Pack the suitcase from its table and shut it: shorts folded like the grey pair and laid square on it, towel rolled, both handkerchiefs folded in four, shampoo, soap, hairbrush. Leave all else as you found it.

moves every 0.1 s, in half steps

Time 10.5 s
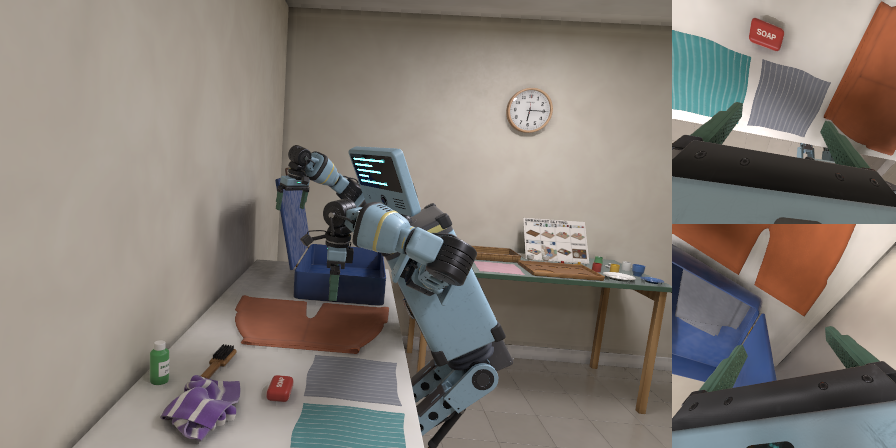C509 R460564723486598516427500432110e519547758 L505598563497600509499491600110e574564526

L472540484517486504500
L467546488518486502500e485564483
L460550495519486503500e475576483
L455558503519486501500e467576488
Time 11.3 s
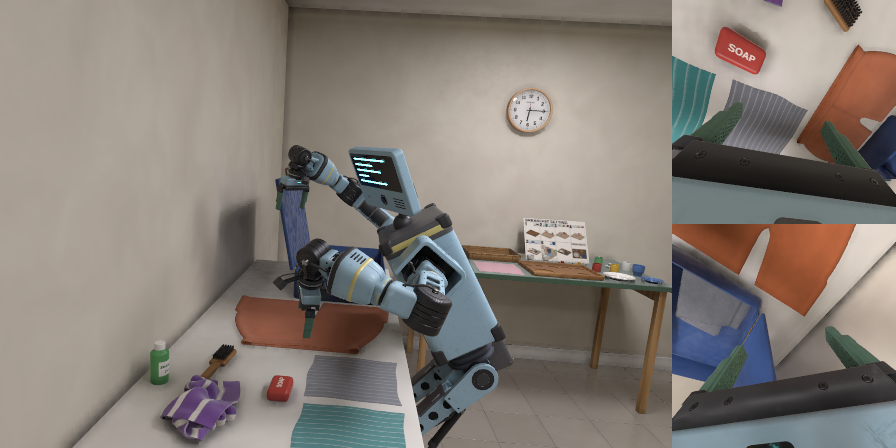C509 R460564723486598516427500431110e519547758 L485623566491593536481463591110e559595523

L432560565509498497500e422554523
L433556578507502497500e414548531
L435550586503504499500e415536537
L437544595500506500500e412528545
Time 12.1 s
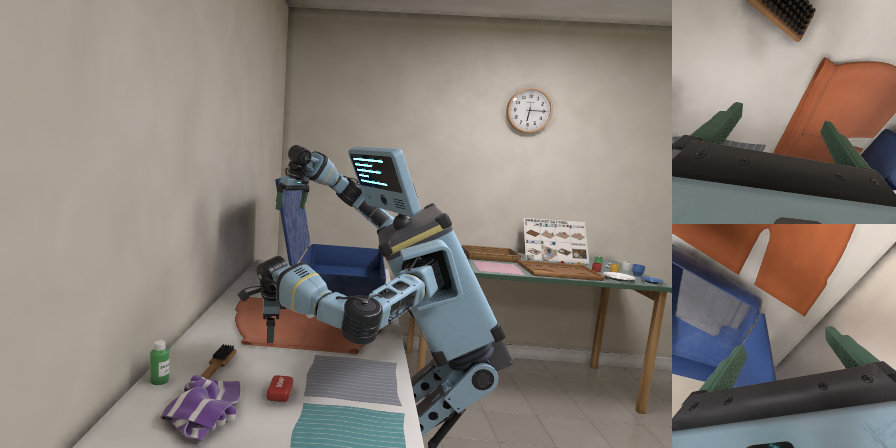C509 R459564723486598516427500432110e519547758 L458642605495594535489465593110e522607541

L458512588482510509500e433478561
L463508581481510511500e440472561
L467502571479508513500e444464561
L470500562479508513500e455464556
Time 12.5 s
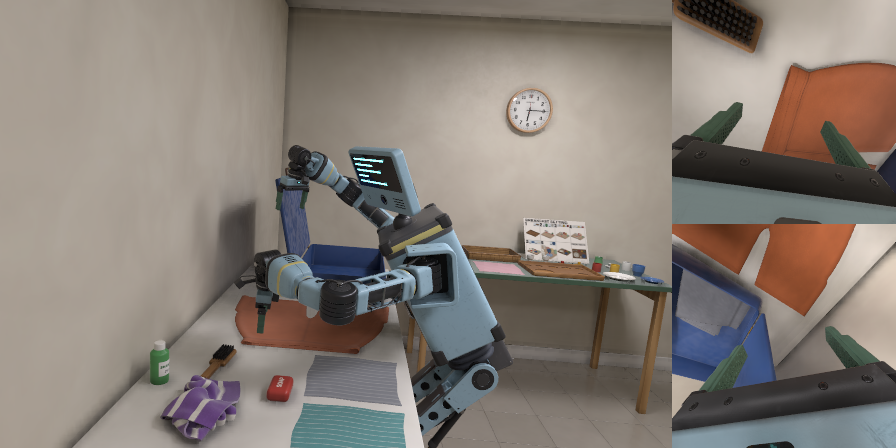C509 R459564723486598516427500432110e519547758 L449644623490597521498479598110e508601555

L473496554481508514500e462462554
L474494545483506515500e472464546
L478494536484504513500e477470542
L481492528488504511500e481474535
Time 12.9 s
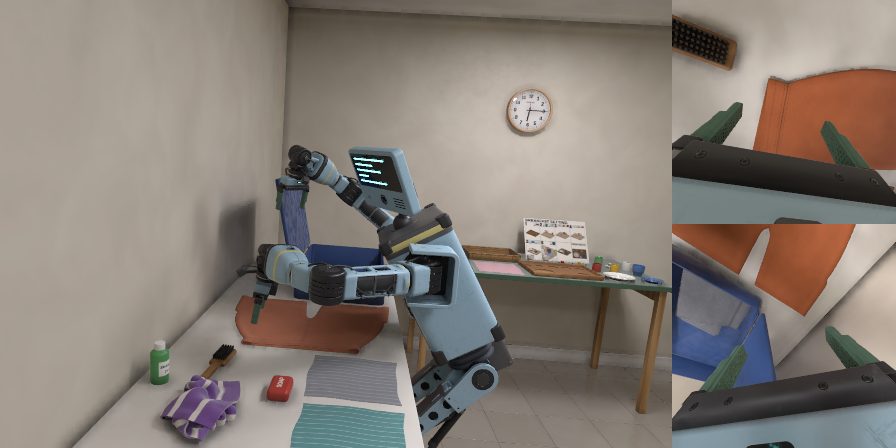C509 R460564723486598516427500432110e519547758 L444643633480598508504492600110e501593566

L484494523489504509500e487476530
L487492515492504509500e491482521
L491494511494502506500e493484517
Le496494509
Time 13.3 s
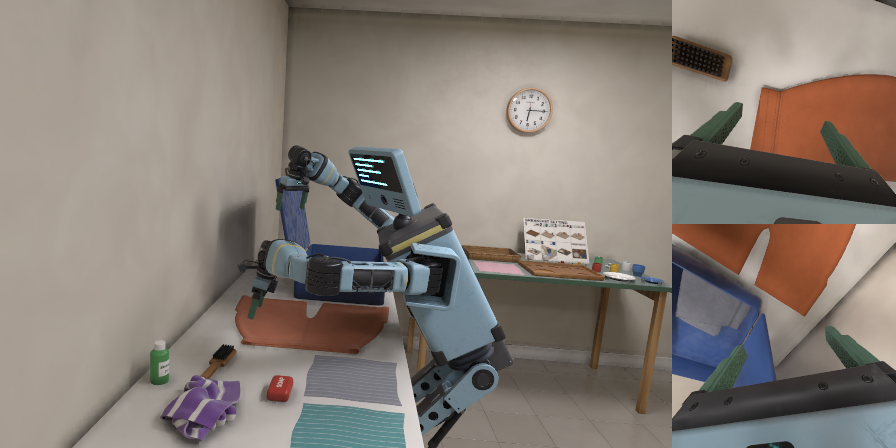C509 R460565723486598516427501432110e519547758 L441642637475597502507500600110e498589572

hold
L503502499500500500500
hold
hold
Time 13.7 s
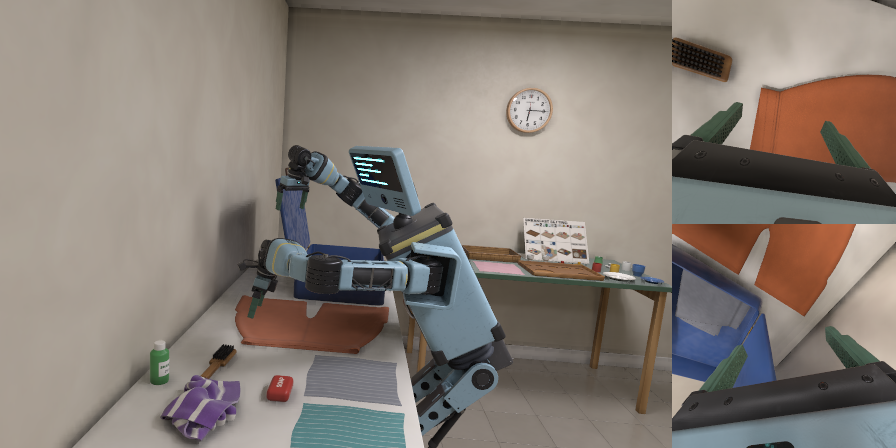C509 R459564723486598516427500432110e519547758 L441642637474597502507500600110e498588572

R490514501502494501460 L497502501500500500460
R480532501501486503460 L497506501500500500460
R469554503502476504460 L496510499500500500460
R462566503503470507467 L496510499500500500473
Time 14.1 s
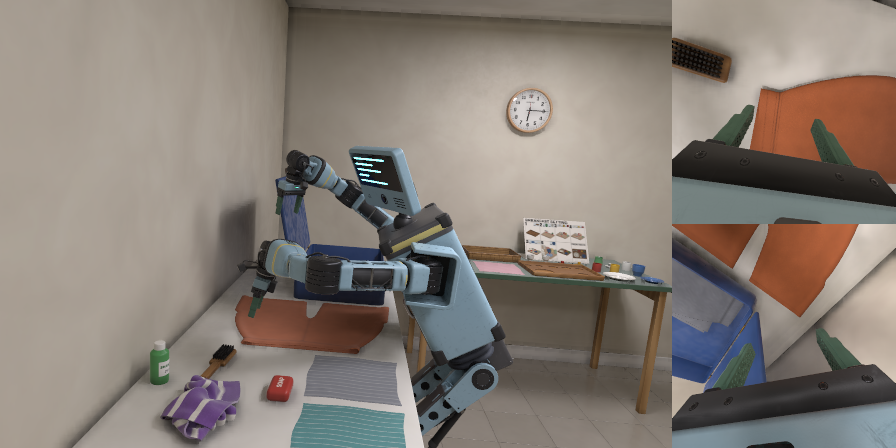C509 R457569723483597515432500426086e518550760 L441643637474597502507500600080e498589572

R457574503503468507500 L494510501
R459574504503468507500 L494510501
R459576504503468507500 L496510499
R459576504504468505500 L497510501
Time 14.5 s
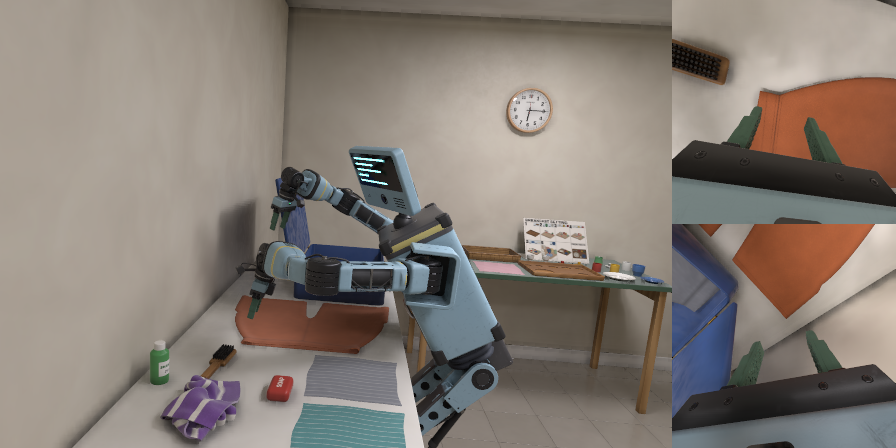C509 R446587724474596512455499411060e515560765 L439645637474597502507500600060e498590573

R459576504504468505500 L497510501
R460576502503468507500 L496510499
R462578503503470507500 L496510499
R461580505501472506500 L497510501
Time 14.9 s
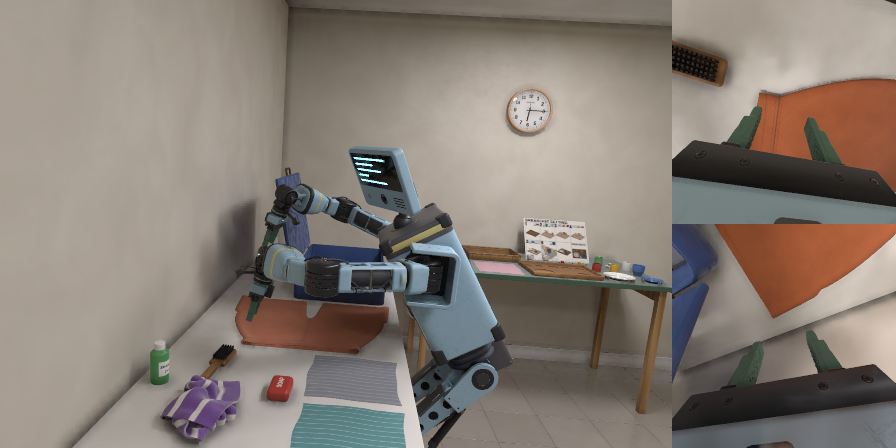C509 R437604724468595507478500403060e513569768 L438647637474597502507500600060e498591573

R462580506501480503500 L497510501
R463584509501490503500 L497510501
R463584512502496501500 L497512501
R466584515500496500500 L497512501
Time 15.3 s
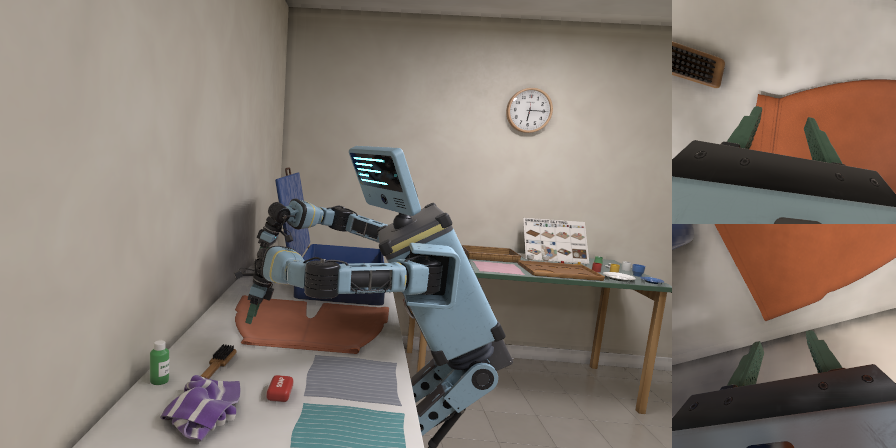C509 R429622726466594505488500401060e510579768 L438649638474597502507500600060e497593574

R464586517500496500500 L497510501
R465586520500496500500 L497508501
R467588521499494502500 L498510499
R468588522499494502500 L498510499
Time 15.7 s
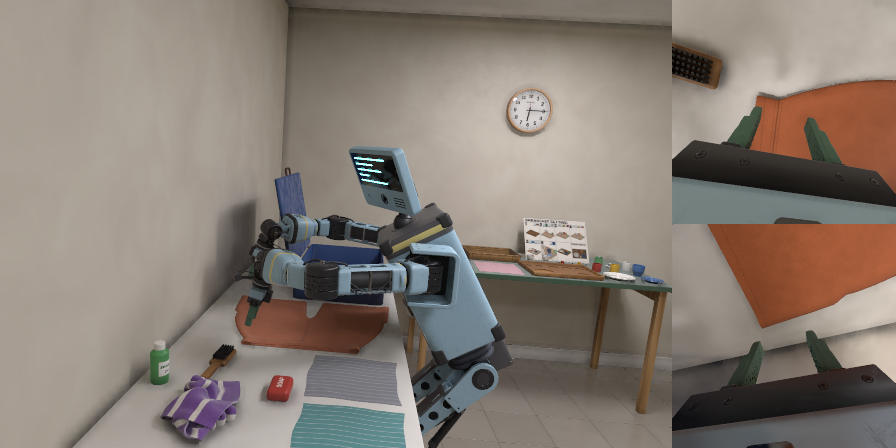C509 R421641730466594503492500400060e507589765 L438652637474597502507500600060e497594574

R473574523 L496508502
R479554517500498500500 L496506502
R490528508
R498508503
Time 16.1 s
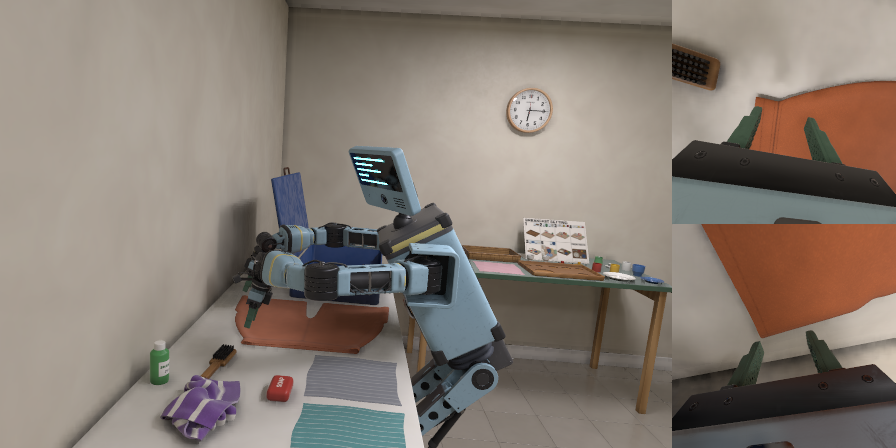C509 R417652733466594502494499400060e506596763 L437653638474597502507500600060e497595574

hold
hold
Re498486499
Re497478498
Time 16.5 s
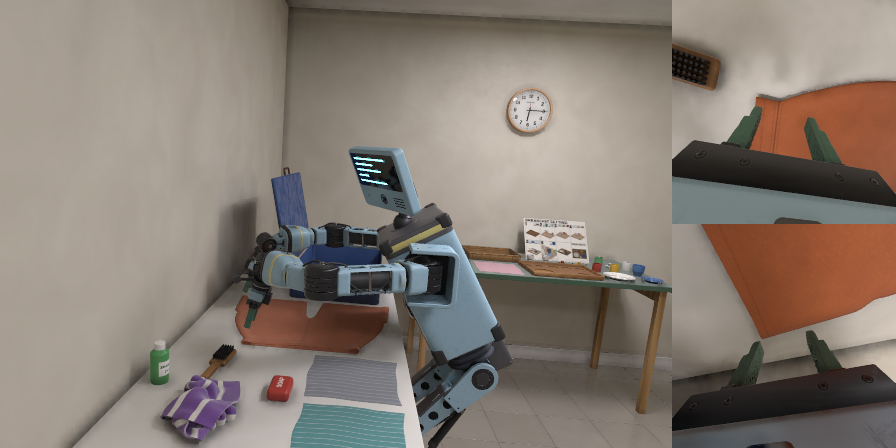C509 R417653733466594502494500400060e506595763 L437653638474597502507500600060e497595574

Re496470495
R498498499e497468491
Re498466489
Re496466485
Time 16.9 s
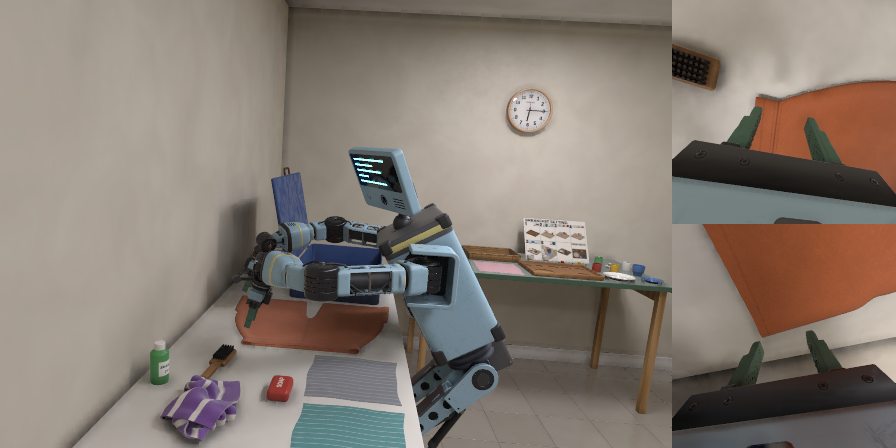C509 R416653733466594502493500400060e506588761 L437653638474597502507500600060e497595574

R501500498e497468486
Re497466483
Re498468482
Re499470480 Le500496500
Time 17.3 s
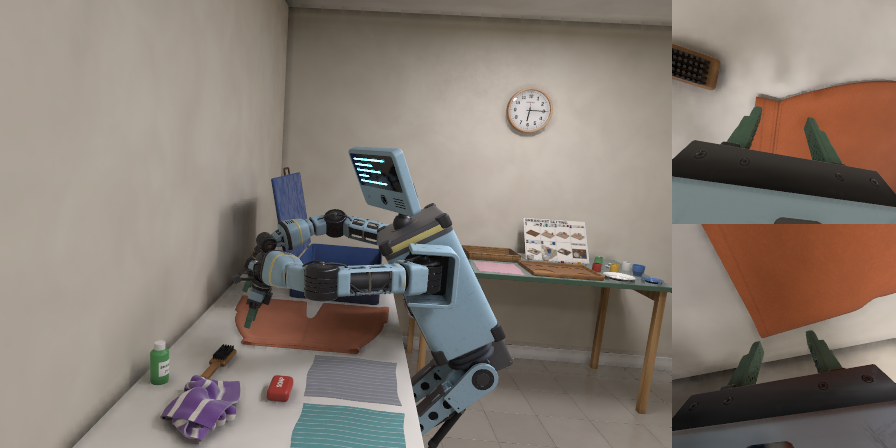C509 R417653733466594502493500400060e505581758 L437653638474597502507500600060e497595574

R498498499e500472478
Re500476478
Re498474474 L499496502
Re500478476
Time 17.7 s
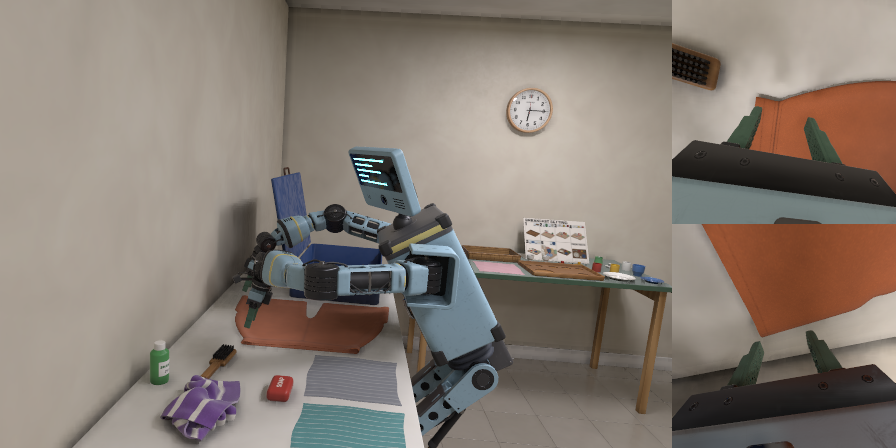C509 R417653733466594502493500400060e505575752 L437653638474597502507500600060e497594574

hold
hold
hold
hold
hold
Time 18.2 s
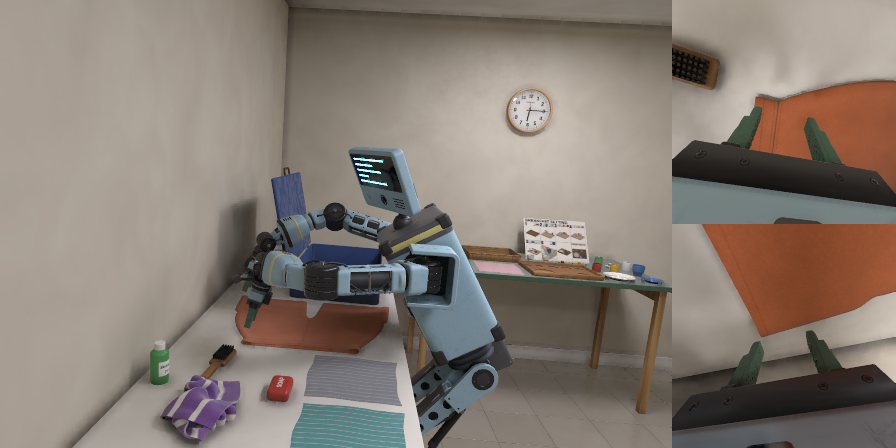C509 R417653733466594502493500400060e505574751 L437653638474597502507500600060e497594574

R496506499 L498506499
R491514499 L496514499
R487524498e492534497 L490524501
R481530499e491548499 L488530499e497508508
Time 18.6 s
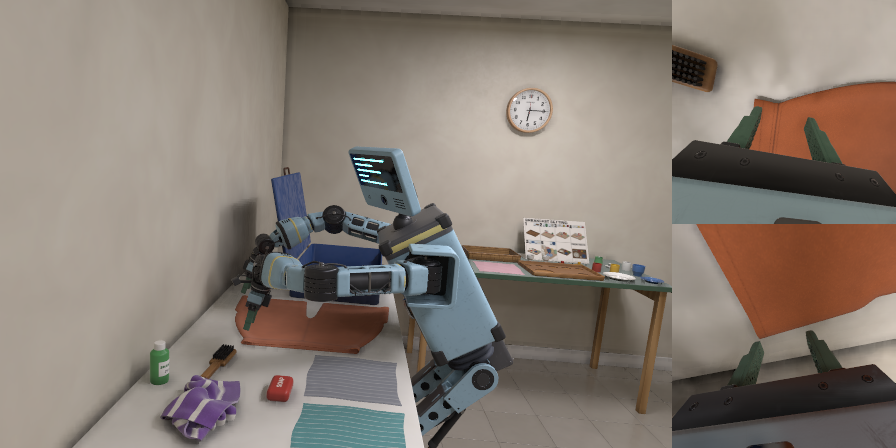C509 R415655733466594502493499400060e503578750 L436656638474597502507500600060e497596575

R479534503502500501500e493554493 L490534501e497516508
R480532501e490550486 L490532501
R486526500e493540488 L491526499
R490520501e495530489 L494518498
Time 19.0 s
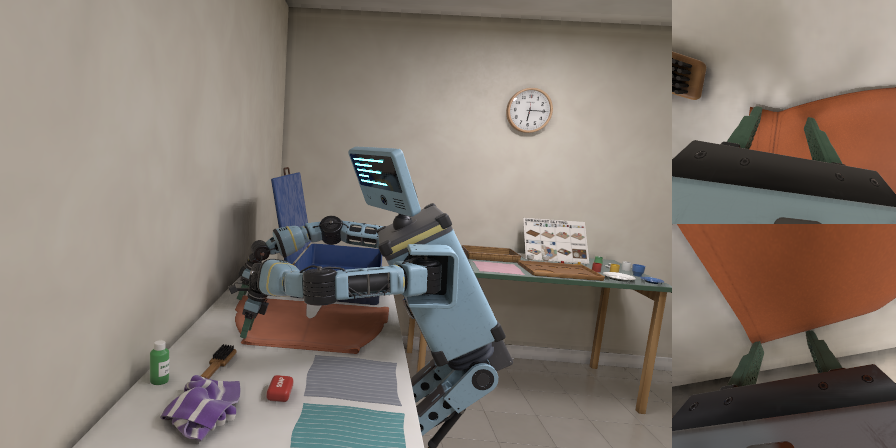C509 R411662733466594502493500400060e501589748 L434662638475597502507500600060e496599577

Re496516495 L497510501
R498504499
R500500500
hold
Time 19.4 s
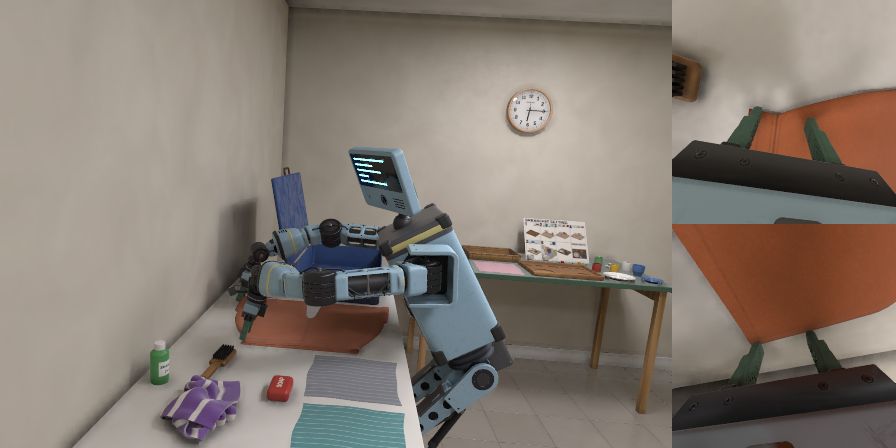C509 R410663733466594502493500400060e501591747 L433664638474597502507500600060e496600577

hold
hold
R500504500 L500502500
R500508500 L500506500
hold
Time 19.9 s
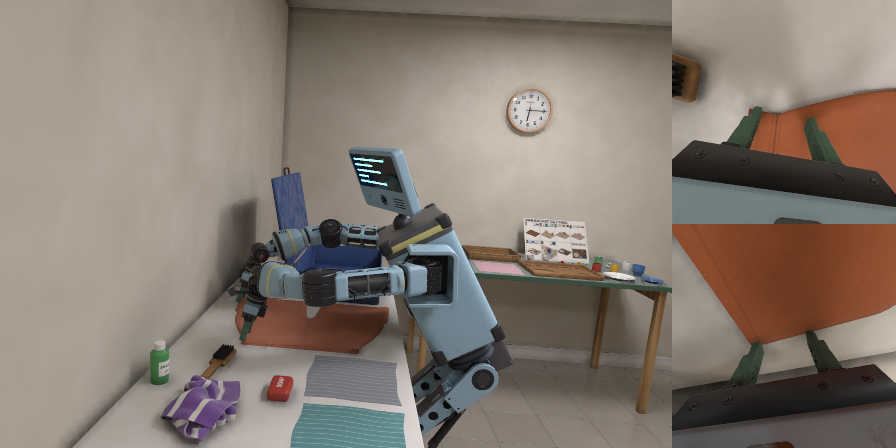C509 R410664733466594502493500400060e501591747 L433664638474597502507500600060e496600577

hold
L500500500
hold
L500502500
R500504500 L500504500
R500506500e501512506 L500506500
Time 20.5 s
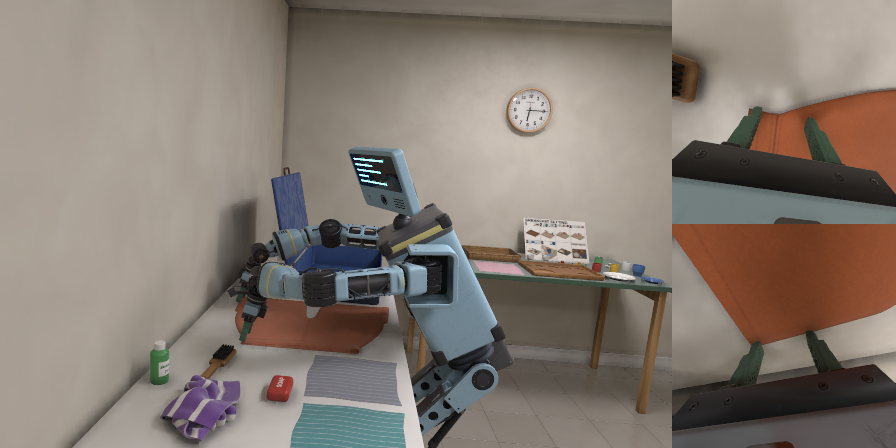C509 R410665733466594502493500400060e501591747 L433665638474597502507500600060e496600577

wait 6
R500504500
hold
hold
R500506500 L498504499
R500508500 L500508500
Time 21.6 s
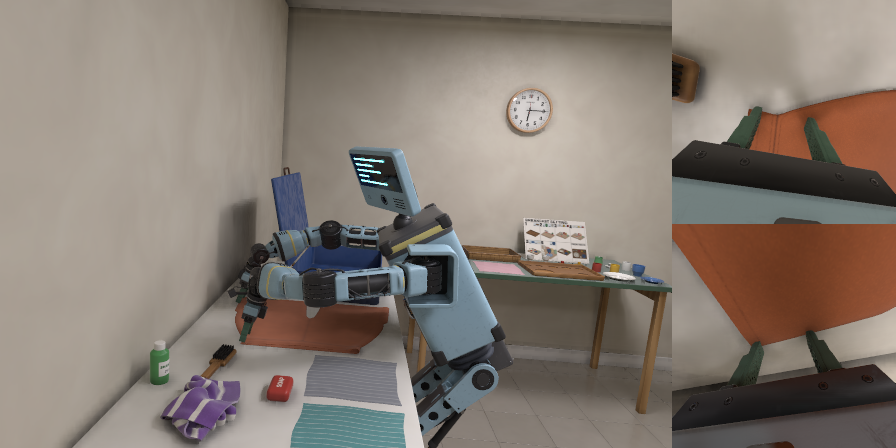C509 R410665733465594502493500400060e501593748 L433665638474597502507500600060e496601577

R500510500
hold
L498506499500500500500
hold
R500510500501500498490 L500506500500498500490
R501508496501500498490 L499506504500498500490
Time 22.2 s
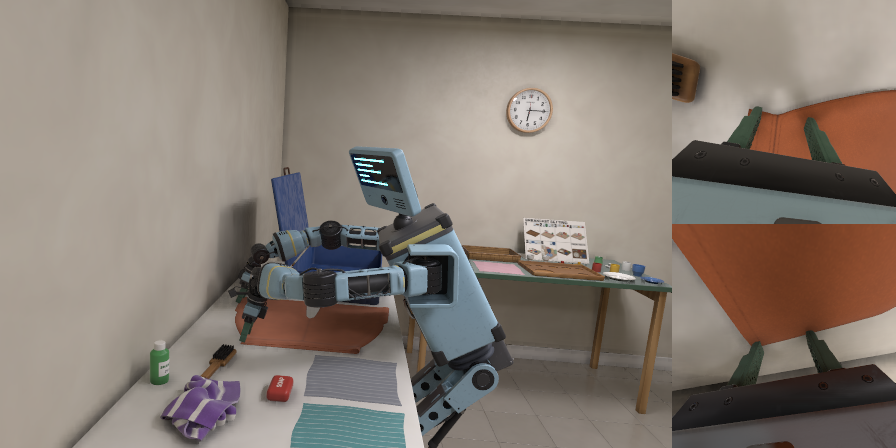C509 R410665733465594502493500400056e501593748 L433665638474596501506501600054e496601577

R498508492501500498490e501514496 L501506510501500498490
R499508490500500500490e498514499 L500506514501502498490
R499508490e497510498 L498506513
L500506507502500501497
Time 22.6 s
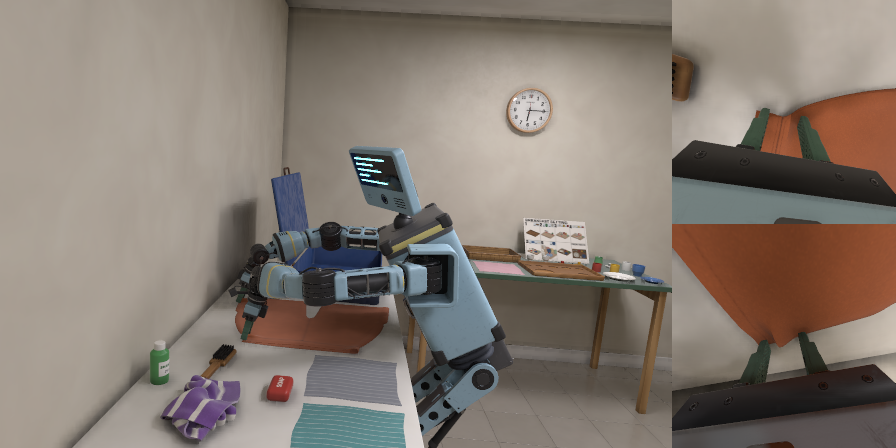C509 R410665731465594502493500400040e501594747 L433665640474597501507501600041e496601579

R501508496
hold
hold
hold
hold
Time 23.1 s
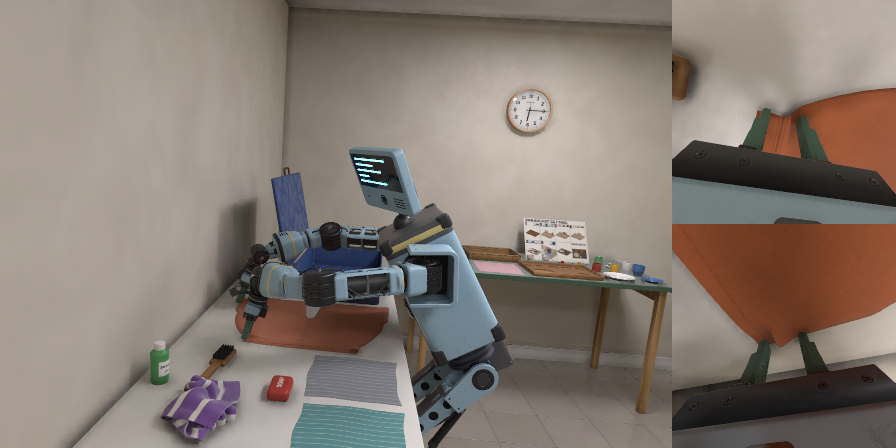C509 R410665731465594503493500400040e501594747 L434665640473596502506500600038e496601579

R500508493499500497490 L498506506501500498490
R501508488499500497490 L501506510501500498490
R499508487500500500490 L499506512500500500490
R498508489500500500490 L499506512500500500492
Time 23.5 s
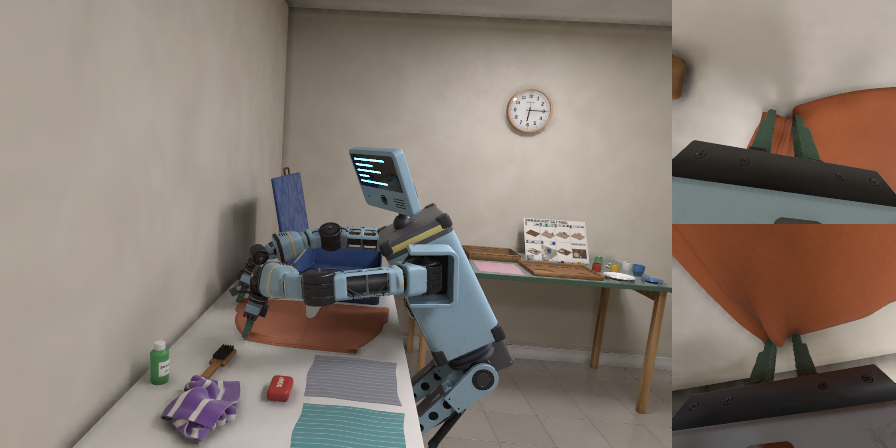C509 R410665729465594503493500400020e501595746 L434665642474596502506500600020e495601580

L499506509
hold
R499508497
hold
R499508497498500499490 L501506503500500500490
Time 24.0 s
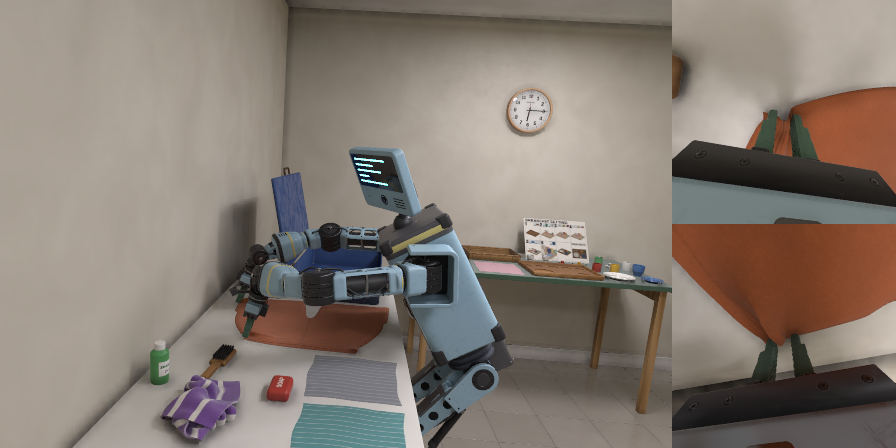C509 R410665728466594503493500400014e501595745 L434665642474596502506500600013e495601581

R499508494498500499490 L501506506500500500490
R500508493500500500495 L500506507500500500495
R499508490500498500495 L499506509501500498495
R498508492 L499506509
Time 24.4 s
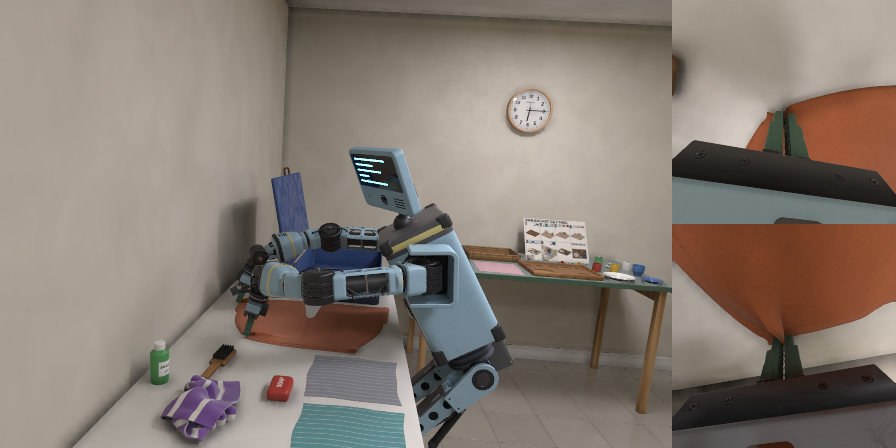C509 R410665727465594502494500400004e501595745 L434665644474597502506500600005e495601582

R500508493 L498506506500500500500
hold
L499506502500500500490
hold
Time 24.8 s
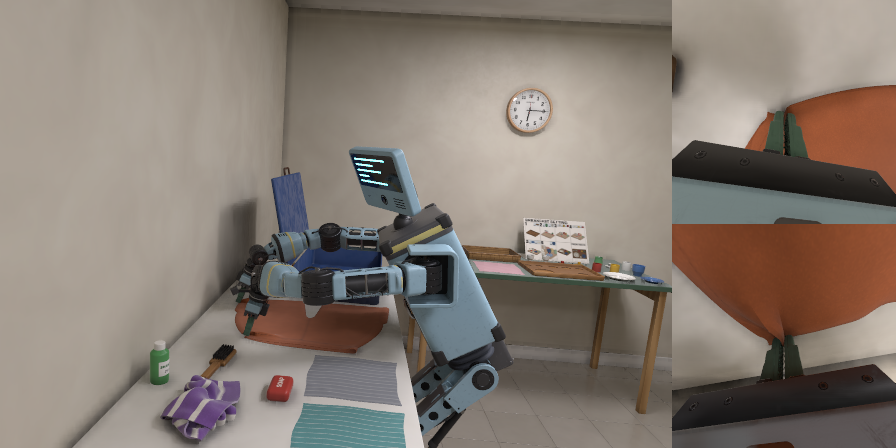C509 R410665726465594502494500400004e501595744 L434665644474596501506500600004e495601583

hold
hold
R504498498 L502500501
R511486498 L503494499
R517468499 L504484501501500503500
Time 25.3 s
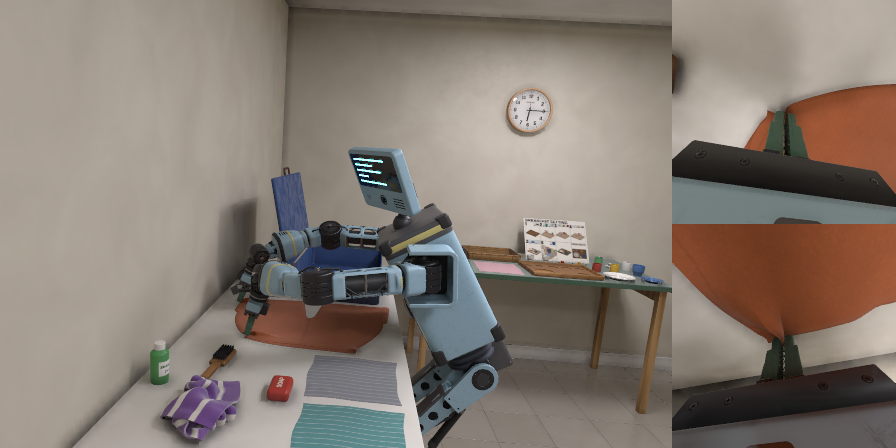C509 R411663726466594502494500400004e501593746 L434664644474597501506500600004e495601582

R523452498501502503500 L507474500
R526448498 L507470500499500504500
R527452499499500502500 L507472500
R527454499 L507476500501500503500
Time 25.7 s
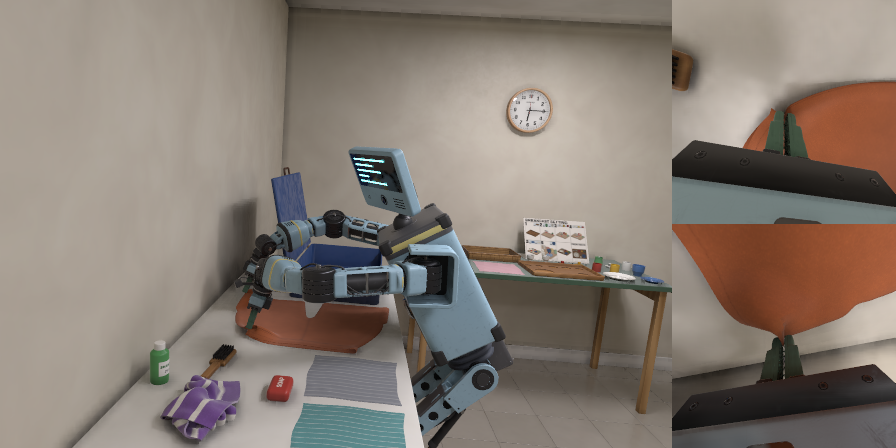C509 R417652726464593502493500400004e504582754 L436658644471596501506500600004e495598580

R528454497499500502500 L510476499
R529454496 L511476498501500503500e503482488
R531456497 L510476499501500503500e503480488
R532458500500500500500e518460519 L510478499501500503500
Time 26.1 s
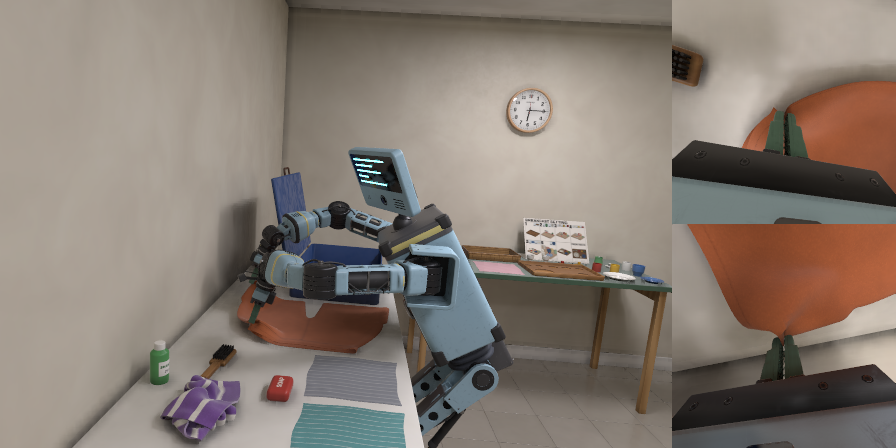C509 R424643725463593502493500400004e508573761 L438653644469595502506500600004e496595577

R532458500501500503500 L510480499499500504500
R533456498 L510478499499500504500
R536462497e520486531 L513482499501500503500
R533458498499500502500 L513480499499500504500
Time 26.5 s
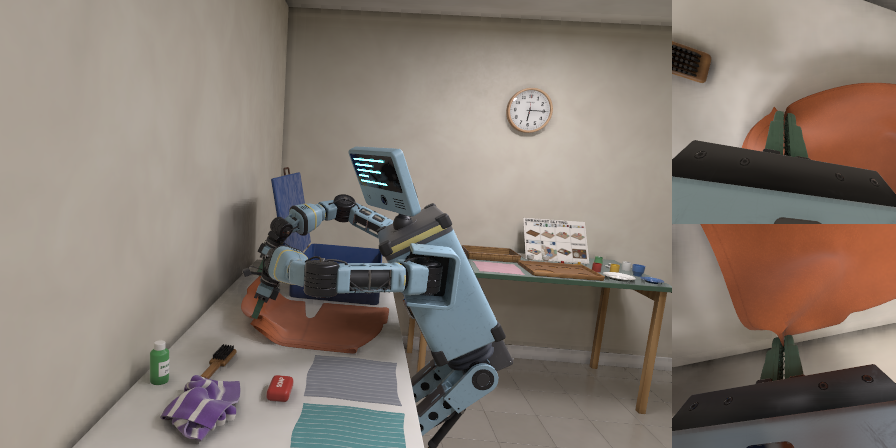C509 R431633725461592503493500400004e513566766 L441649644466594502506500600004e497592575

R534460499 L512480501499500504500
R537460496e522482524 L513478499499500504500
R538462497502500501500e521490526 L514480497501500503500
R537462498e522488524 L513482499501500503500
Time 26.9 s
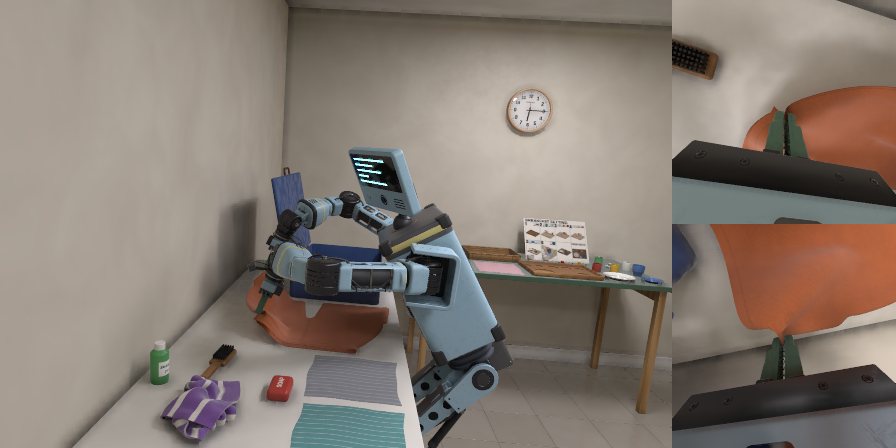C509 R439625724460592503493500400004e518562772 L444644644463593502506500600004e498590573

R538462497499500502500e524480521 L514482500499500504500
R541462496e525478519 L514482500501500506500
R543464497500500500500e522490522 L516484498501500506500
R541464496e519500525 L516484498
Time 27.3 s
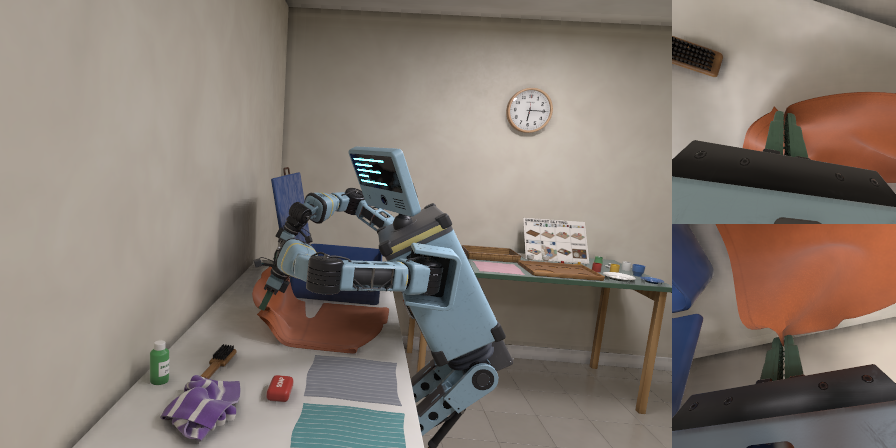C509 R448616724459591503493500400004e523559777 L447640644459591503507500600004e499588570

R540466498501500503500e522494522 L516484498501500503500
R533474498e518496517 L513488499
R524480497e509502511 L510492499499500502500
R513490499
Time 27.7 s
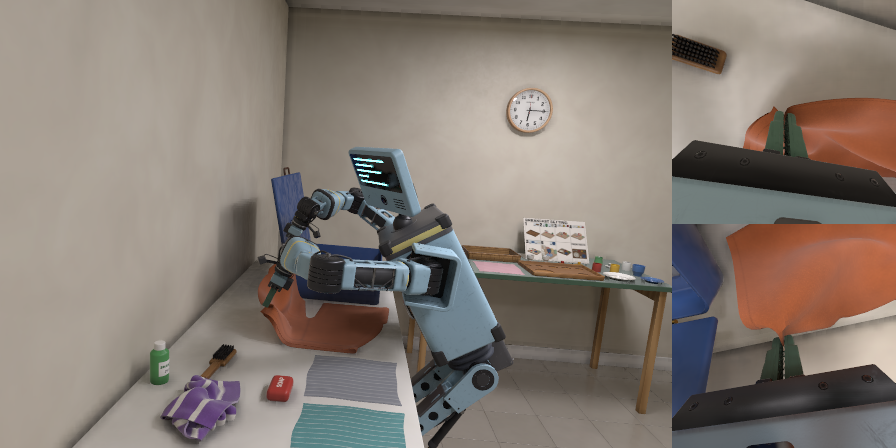C509 R455611723457590503494500400004e527558781 L449638643458591503507500600004e500587569

L500500500
hold
hold
hold
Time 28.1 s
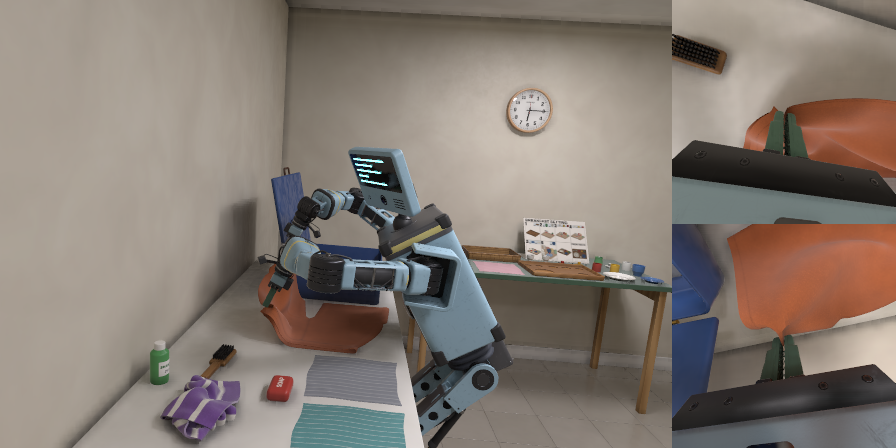C509 R455611723458591503493500400004e527558781 L449638643458591503507500600004e500587569

hold
hold
R500498500
hold
hold
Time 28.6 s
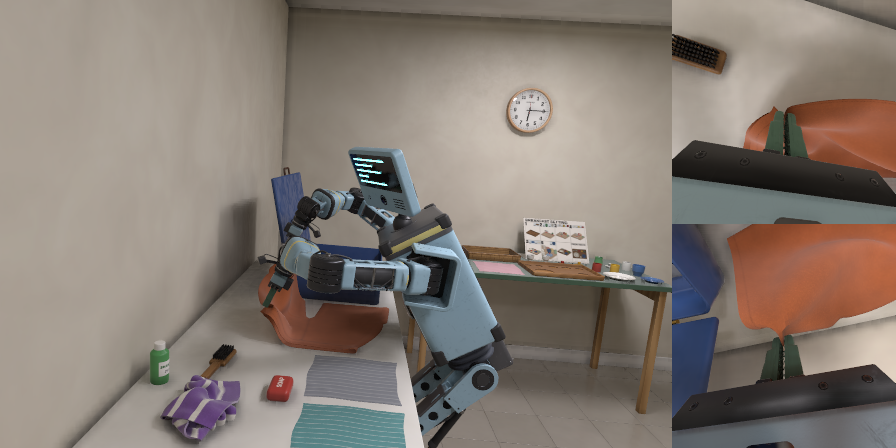C509 R455611723458591503494500400004e527558781 L449638643458591503507500600004e500587569

hold
hold
B499500500
B492500500
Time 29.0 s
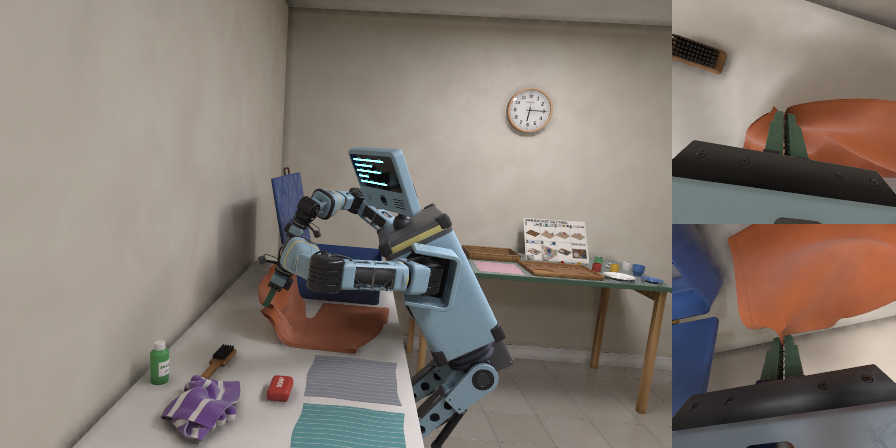C509 R455611723458591503494500400004e527558781 L449638643458591503507500600004e500587569

B481500500
L506496499501500503500 B468500500
B456500499
B448500499
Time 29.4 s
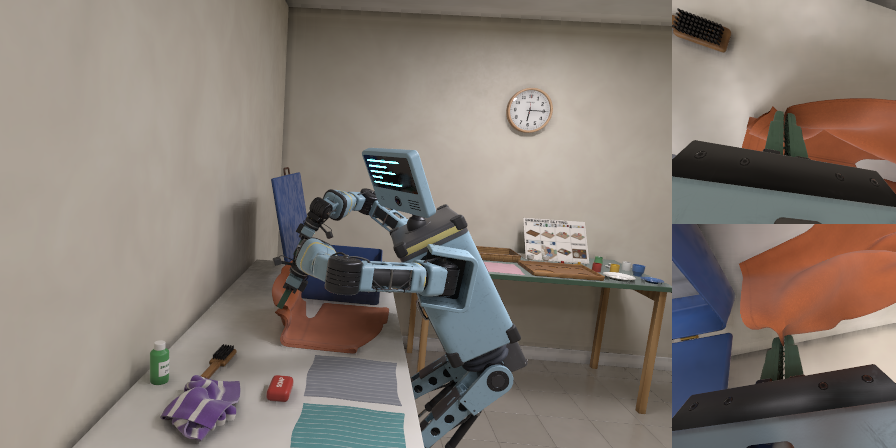C509 R470611723458591503493500400004e540558780 L465638643457590503507500600004e512587568

B441500499
B438500500
B437501500
B439501499
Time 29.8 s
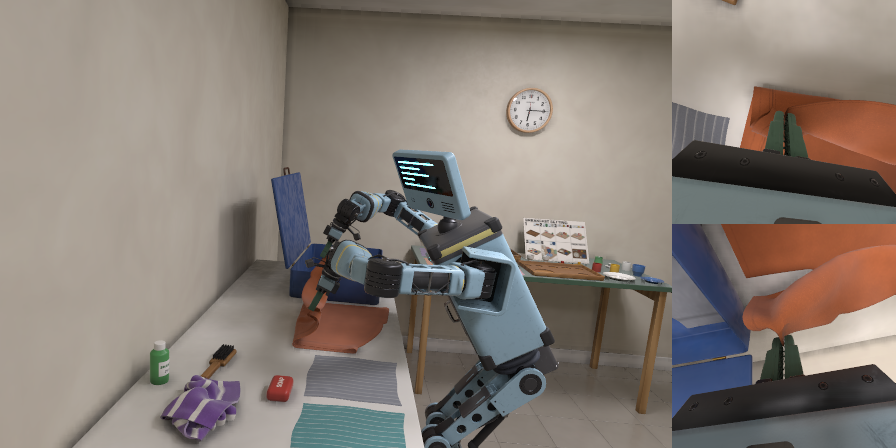C509 R498611721458591503493500400004e567558779 L492638641457590503507500600004e539587566

B443500499
B450500500
B460500500
B472500500
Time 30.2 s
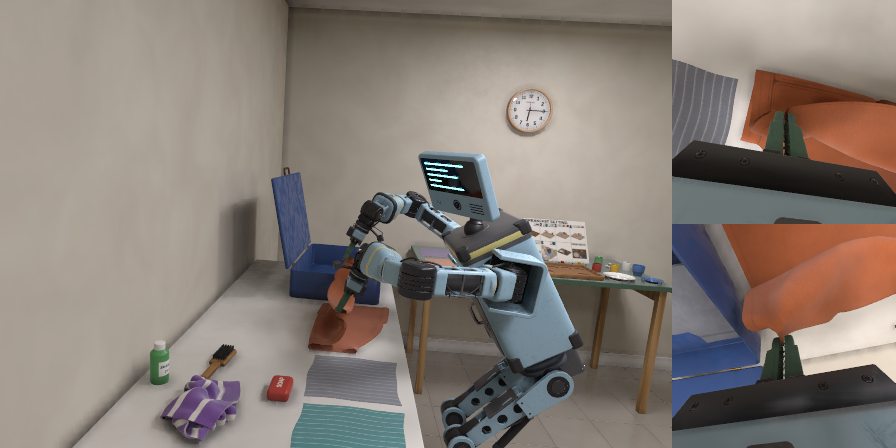C509 R518610720457590503493500400004e589558777 L512638640457590503507500600004e561587565

B484500500
hold
hold
hold
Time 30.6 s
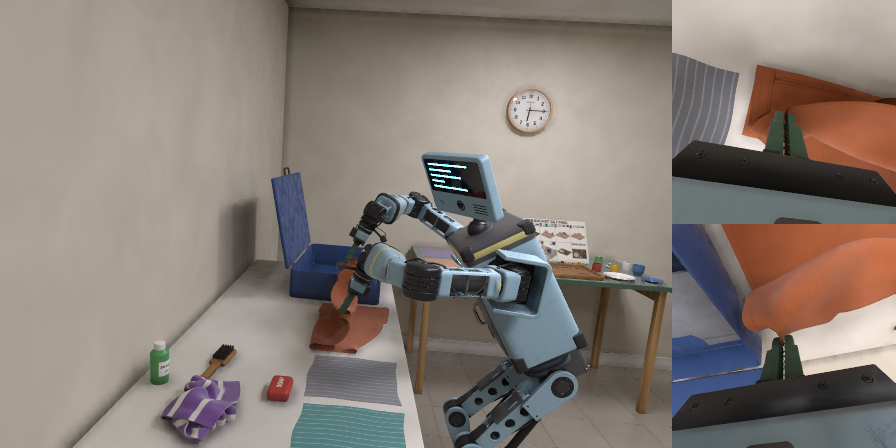C509 R520611719458591503493500400004e593558777 L514638639457590503507500600004e565587565

hold
hold
hold
hold
